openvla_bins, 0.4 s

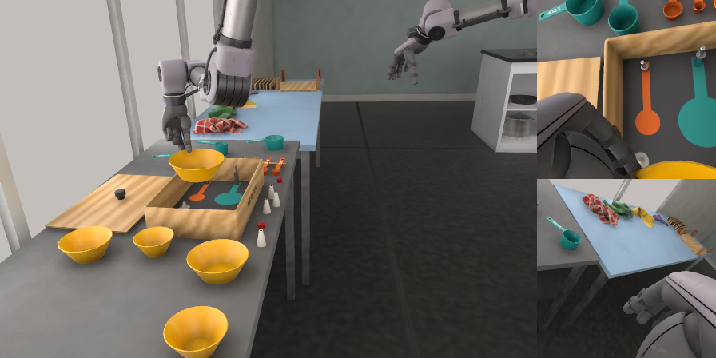R 438 -328 1354, 4 92 38, -38 -34 86, 96, tips 15 -12 123, 26 105 124, 5 106 125, -16 106 122, -40 102 103. L -238 -88 1229, 28 94 -18, 33 -27 -90, 0, tips 15 -40 124, 21 -53 125, 5 -51 125, -12 -42 56, -28 -40 51. Base. Camera 573, -4 -92 -38

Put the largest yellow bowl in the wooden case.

128 128 128 128 128 128 255 128 128 128 128 128 128 128 128 128 128 128 128 128 128 128 148 173 118 120 105 114 0 128 128 128 128 128 128 128 128 128 128 128 128 128 128 128 128 128 128
